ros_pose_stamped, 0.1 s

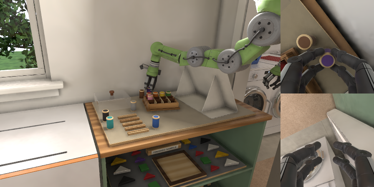R 709 -52 81, 22 20 -96, -27 95 14, 24, tips 18 -20 147, 18 20 147, -18 20 147, -18 -20 147. L 446 712 75, 2 18 -98, 100 -6 1, 11, tips 19 14 146, 18 -13 147, -18 -13 147, -18 14 147. Base. Camera -746 435 494, 90 26 -35, 28 -96 1
right_pose: {position: {x: 0.7090, y: -0.0522, z: 0.0808}, orientation: {x: -0.125, y: 0.981, z: 0.085, w: 0.122}}
right_gripper: {position: 0.0235}
right_thumb: {thumb_x: 0.0184, thumb_y: -0.0198, thumb_z: 0.1467}
right_index: {index_x: 0.0184, index_y: 0.0197, index_z: 0.1465}
right_middle: {middle_x: -0.0184, middle_y: 0.0197, middle_z: 0.1465}
right_ring: {ring_x: -0.0184, ring_y: -0.0197, ring_z: 0.1465}
left_pose: {position: {x: 0.4460, y: 0.7120, z: 0.0745}, orientation: {x: -0.726, y: -0.681, z: -0.068, w: 0.058}}
left_gripper: {position: 0.0110}
left_thumb: {thumb_x: 0.0188, thumb_y: 0.0139, thumb_z: 0.1463}
left_index: {index_x: 0.0184, index_y: -0.0131, index_z: 0.1466}
left_middle: {middle_x: -0.0184, middle_y: -0.0130, middle_z: 0.1465}
left_ring: {ring_x: -0.0184, ring_y: 0.0136, ring_z: 0.1469}
base: {forward: 0.0000, left: 0.0000, turn_left: 0.000}

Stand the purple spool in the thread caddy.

right_pose: {position: {x: 0.7086, y: -0.0526, z: 0.0811}, orientation: {x: -0.125, y: 0.981, z: 0.085, w: 0.122}}
right_gripper: {position: 0.0234}
right_thumb: {thumb_x: 0.0184, thumb_y: -0.0203, thumb_z: 0.1461}
right_index: {index_x: 0.0184, index_y: 0.0200, index_z: 0.1466}
right_middle: {middle_x: -0.0184, middle_y: 0.0200, middle_z: 0.1466}
right_ring: {ring_x: -0.0184, ring_y: -0.0200, ring_z: 0.1466}
left_pose: {position: {x: 0.4283, y: 0.7013, z: 0.1028}, orientation: {x: -0.696, y: -0.713, z: -0.060, w: 0.056}}
left_gripper: {position: 0.0000}
left_thumb: {thumb_x: 0.0188, thumb_y: 0.0111, thumb_z: 0.1452}
left_index: {index_x: 0.0184, index_y: -0.0086, index_z: 0.1452}
left_middle: {middle_x: -0.0184, middle_y: -0.0088, middle_z: 0.1452}
left_ring: {ring_x: -0.0184, ring_y: 0.0090, ring_z: 0.1452}
base: {forward: -0.0001, left: 0.0001, turn_left: 0.000}
